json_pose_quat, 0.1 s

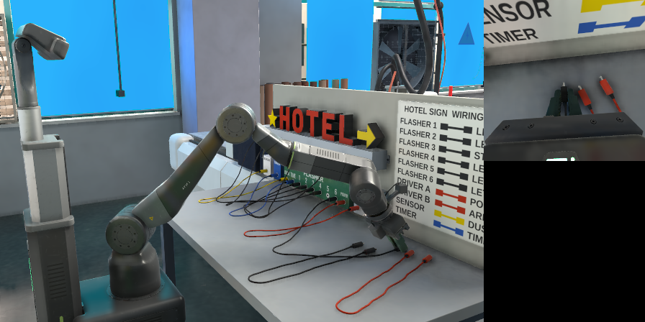R 702 -393 876, 57 -2 -82, -3 -100 0, 12. Base. Camera -210 -1261 1383, 44 87 -21, 89 -45 -2
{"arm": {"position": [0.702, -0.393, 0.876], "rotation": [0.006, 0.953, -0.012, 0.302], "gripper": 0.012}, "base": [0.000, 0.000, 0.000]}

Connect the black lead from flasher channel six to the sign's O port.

{"arm": {"position": [0.695, -0.392, 0.886], "gripper": 0.000}}
